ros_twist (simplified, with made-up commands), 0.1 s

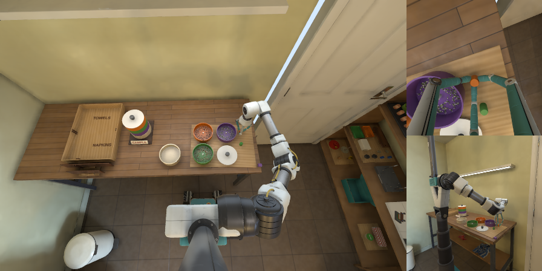R 579 -290 35, 0 0 -100, -77 -64 0, 17, tips 0 -15 198, 13 8 198, -13 7 198. Base. Camera 36 -10 1164, 41 0 -91, -1 -100 0

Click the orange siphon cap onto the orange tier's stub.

twist: {linear: {x: 0.002, y: 0.030, z: 0.153}, angular: {x: 0.00, y: 0.00, z: 0.00}}
gripper: {position: 0.003}
thumb: {thumb_x: 0.000, thumb_y: 0.000, thumb_z: 0.000}
index: {index_x: 0.000, index_y: 0.000, index_z: 0.000}
middle: {middle_x: 0.000, middle_y: 0.000, middle_z: 0.000}
cmd_vel: {linear: {x: 0.000, y: 0.000}, angular: {z: 0.00}}
